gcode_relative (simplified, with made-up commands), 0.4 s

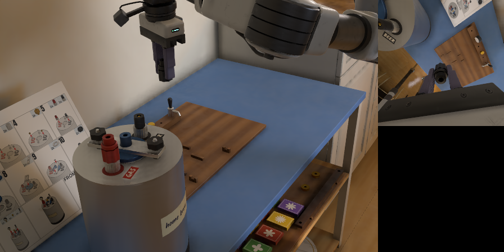R 677 114 333, -1 1 -100, 84 -54 -1, 29. Base. Camera 215 1001 776, 36 -78 -51, -92 -39 -5

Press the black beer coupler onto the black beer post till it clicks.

G91 G1 X-10.0 Y88.4 Z19.9 A-0.2 B-0.1 C-0.1 S0.0
